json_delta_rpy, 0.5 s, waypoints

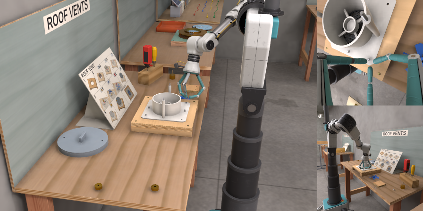R 304 -289 61, 8 37 -92, -18 -91 -38, 19, tips 0 -16 168, 14 8 168, -14 8 168. Base. Camera 67 1377 850, 20 -88 -43, -97 -22 0

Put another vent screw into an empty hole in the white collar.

{"arm": {"position": {"x": 96.4, "y": 0.0, "z": 139.1}, "rotation": {"roll": -21.9, "pitch": 4.9, "yaw": -0.9}, "thumb": {"thumb_x": 0.0, "thumb_y": 0.4, "thumb_z": 0.1}, "index": {"index_x": 0.1, "index_y": 0.2, "index_z": -0.1}, "middle": {"middle_x": -0.1, "middle_y": 0.1, "middle_z": -0.1}}, "base": {"forward": 0.0, "left": 0.1, "turn_left": 0.0}}
